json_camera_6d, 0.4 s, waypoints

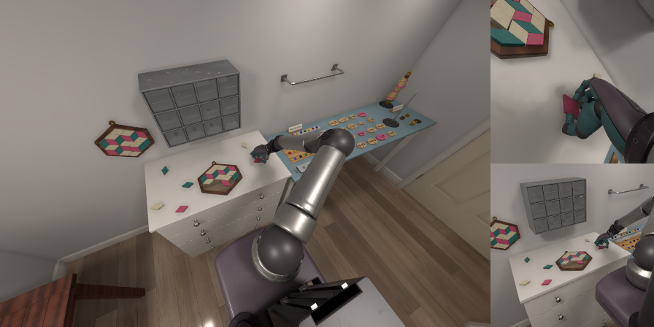R 84 -19 1036, 0 63 78, -83 -43 35, 17, tips 17 24 107, 18 68 108, 6 44 72, -10 40 64, -21 39 57. Base. Camera 796, 0 -63 -78
{"arm": {"position": [0.084, -0.019, 1.036], "rotation": [-0.557, 0.647, -0.520, -0.830, -0.434, 0.350], "gripper": 0.017, "thumb": [0.017, 0.024, 0.107], "index": [0.018, 0.068, 0.108], "middle": [0.006, 0.044, 0.072], "ring": [-0.010, 0.040, 0.064], "little": [-0.021, 0.039, 0.057]}, "base": [0.000, 0.000, 0.000]}

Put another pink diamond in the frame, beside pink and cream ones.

{"arm": {"position": [0.071, -0.028, 1.011], "rotation": [-0.631, 0.603, -0.488, -0.776, -0.491, 0.397], "gripper": 0.002, "thumb": [0.017, 0.027, 0.106], "index": [0.018, 0.065, 0.107], "middle": [0.006, 0.044, 0.067], "ring": [-0.010, 0.041, 0.060], "little": [-0.021, 0.040, 0.054]}, "base": [0.000, 0.000, 0.000]}
